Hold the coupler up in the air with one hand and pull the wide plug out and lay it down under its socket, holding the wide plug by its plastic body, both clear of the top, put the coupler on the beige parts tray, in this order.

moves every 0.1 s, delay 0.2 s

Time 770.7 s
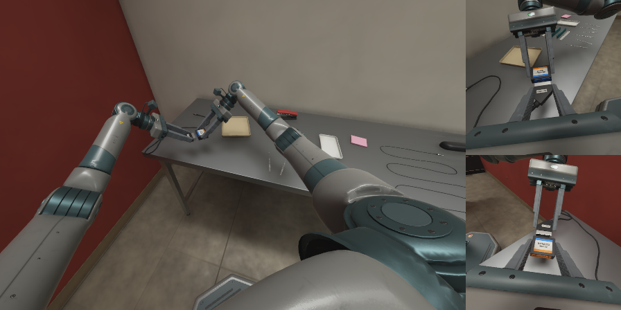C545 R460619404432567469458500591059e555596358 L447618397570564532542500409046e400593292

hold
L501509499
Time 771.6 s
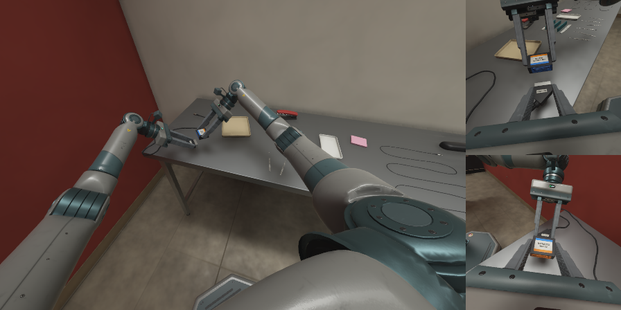C545 R460619404433567469458500591059e555595358 L449632399570564531541499409046e404596293

L501511499
hold
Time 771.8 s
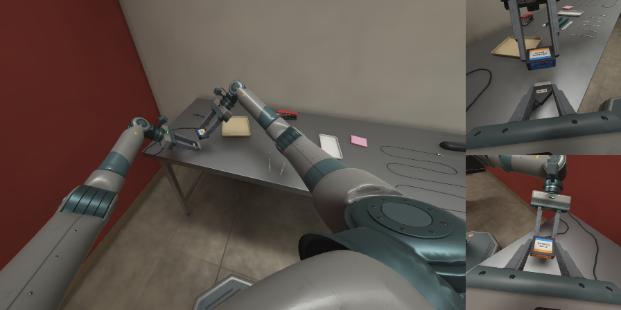C545 R460619404433567469458500591059e555595358 L451638402570564531541499409046e408596294

hold
hold
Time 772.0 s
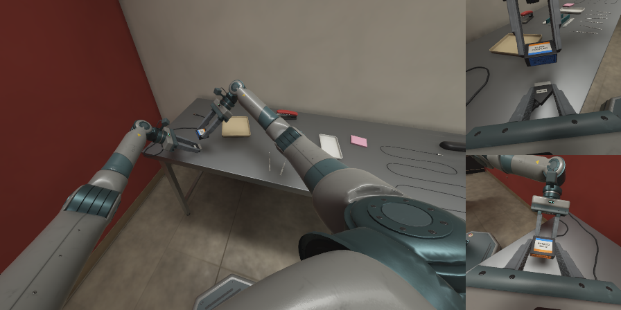C545 R460619404433567469458500591059e555595358 L452641402570564532541500409046e409596295

L500499498500500500521
hold
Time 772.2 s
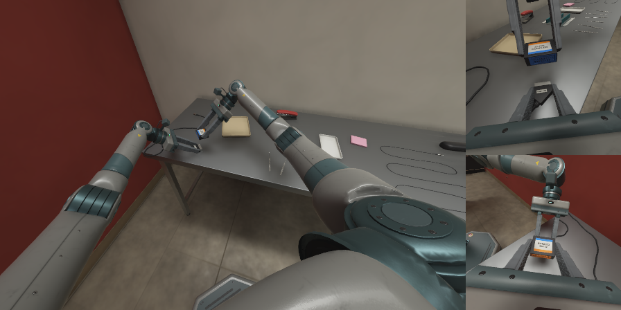C545 R460619404433567469458500591059e555595359 L452641402570564532542500409046e409596295

hold
hold
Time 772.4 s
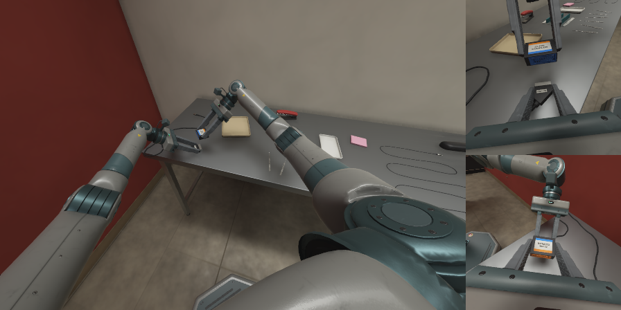C545 R460619404433567469458500591059e555595359 L452641402570564532542500409063e409596295

R501498499 L499497497
R506499506500503500500 L495490495
